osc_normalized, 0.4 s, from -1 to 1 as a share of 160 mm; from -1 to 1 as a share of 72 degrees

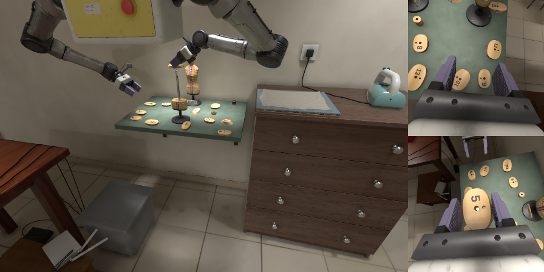R 348 -3 1141, -1 81 -59, 100 1 0, 52. L 353 268 979, 0 -79 -61, -100 0 0, 66. Base. Camera -642 -407 1340, 83 23 -51, 25 -97 -3

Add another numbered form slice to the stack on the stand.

[0.000, 0.000, -0.066, 0.000, 0.000, -0.003, -0.06, 0.000, 0.000, 0.000, 0.000, 0.000, 0.000, -0.41, 0.000, 0.000, 0.000]
